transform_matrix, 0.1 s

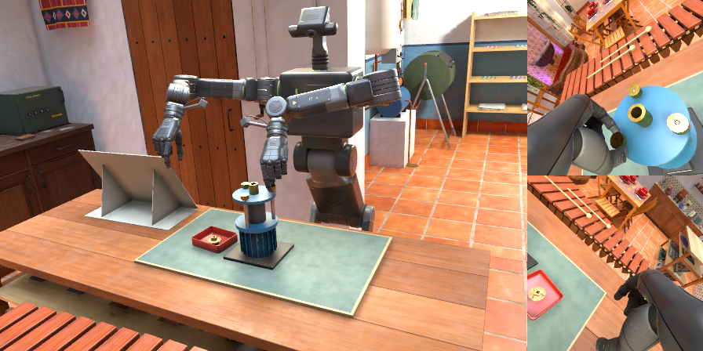R 533 -309 1115, 0 0 -100, 99 15 0, 40, tips 15 9 125, 15 84 126, 6 43 74, -10 40 66, -22 39 59. L 536 46 1072, 0 1 -100, -97 -25 0, 9, tips 16 -31 124, 15 -65 125, 7 -44 66, -10 -40 59, -21 -40 54. Base. Camera 1573 611 1519, -82 -47 -33, -47 88 -7
right matrix: -0.153 0.988 0.000 0.533 0.988 0.153 0.003 -0.309 0.003 0.001 -1.000 1.115; gripper: 0.040; thumb: 0.015 0.009 0.125; index: 0.015 0.084 0.126; middle: 0.006 0.043 0.074; ring: -0.010 0.040 0.066; little: -0.022 0.039 0.059
left matrix: 0.250 -0.968 -0.001 0.536 -0.968 -0.250 0.005 0.046 -0.005 0.000 -1.000 1.072; gripper: 0.009; thumb: 0.016 -0.031 0.124; index: 0.015 -0.065 0.125; middle: 0.007 -0.044 0.066; ring: -0.010 -0.040 0.059; little: -0.021 -0.040 0.054
base: 0.000 0.000 0.000

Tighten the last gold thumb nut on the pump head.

right matrix: -0.152 0.988 0.000 0.533 0.988 0.152 0.003 -0.309 0.003 0.000 -1.000 1.115; gripper: 0.039; thumb: 0.015 0.009 0.124; index: 0.015 0.085 0.126; ring: -0.010 0.040 0.065; little: -0.021 0.040 0.059
left matrix: -0.226 -0.974 -0.002 0.537 -0.974 0.226 -0.003 0.046 0.003 0.001 -1.000 1.072; gripper: 0.000; thumb: 0.015 -0.040 0.121; index: 0.017 -0.054 0.122; middle: 0.007 -0.044 0.063; ring: -0.010 -0.041 0.057; little: -0.021 -0.041 0.053
